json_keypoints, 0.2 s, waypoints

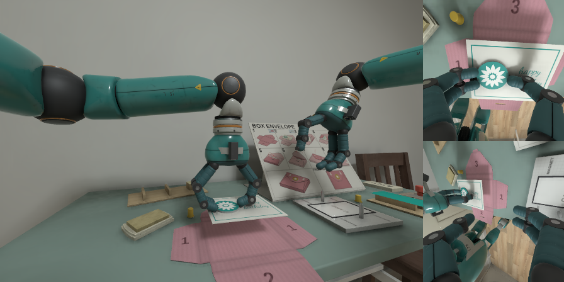R 564 -167 155, -22 51 -83, 31 -77 -56, 66, tips 0 -42 142, 12 41 143, -12 41 143. L 488 29 56, -1 1 -100, 35 -94 -1, 43, tips 0 30 130, 12 -31 131, -12 -30 131. Base. Head 9 0. Camera 185 14 190, 99 15 0, 15 -99 0
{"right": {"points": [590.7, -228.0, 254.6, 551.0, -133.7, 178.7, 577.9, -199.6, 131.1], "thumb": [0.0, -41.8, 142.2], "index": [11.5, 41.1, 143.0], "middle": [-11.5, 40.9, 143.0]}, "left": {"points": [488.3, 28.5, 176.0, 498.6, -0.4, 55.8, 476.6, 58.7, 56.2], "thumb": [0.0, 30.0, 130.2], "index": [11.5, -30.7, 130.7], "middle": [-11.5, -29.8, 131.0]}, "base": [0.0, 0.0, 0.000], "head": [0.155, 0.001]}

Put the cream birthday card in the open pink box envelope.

{"right": {"points": [590.7, -227.7, 254.5, 550.9, -133.3, 178.7, 578.0, -199.5, 130.8], "thumb": [0.0, -42.0, 142.1], "index": [11.5, 41.5, 143.1], "middle": [-11.5, 41.4, 143.0]}, "left": {"points": [486.7, 25.6, 153.0, 494.5, 3.2, 32.9, 477.8, 48.5, 33.1], "thumb": [0.0, 21.9, 127.1], "index": [11.5, -23.9, 128.7], "middle": [-11.5, -22.9, 128.9]}, "base": [0.1, 0.0, 0.000], "head": [0.153, 0.002]}
